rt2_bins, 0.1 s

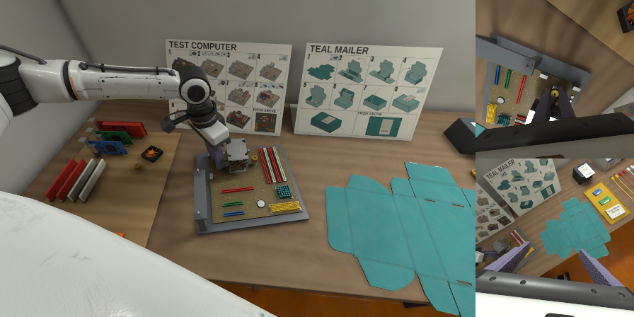R 369 -219 389, 42 3 -91, -34 -92 -19, 128. L 472 239 51, 7 -10 -99, 48 87 -5, 18. Base. Camera 140 30 529, 59 26 -77, 40 -92 0

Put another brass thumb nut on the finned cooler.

0 128 128 128 128 128 128 0 128 128 128 128 128 128 189 128 128 128
